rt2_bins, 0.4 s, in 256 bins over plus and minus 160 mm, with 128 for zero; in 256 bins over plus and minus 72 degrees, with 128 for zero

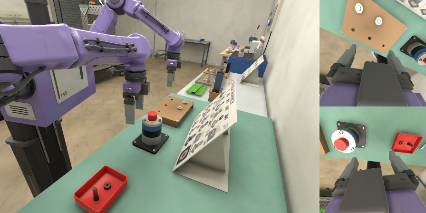R 409 -74 197, 0 0 -100, 0 -100 0, 94. L 491 310 198, 0 0 -100, 0 -100 0, 94. Base. Camera 562 -557 488, -12 88 -46, 98 17 7

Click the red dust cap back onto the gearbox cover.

1 128 128 128 128 128 128 1 128 128 128 128 128 128 0 128 128 128
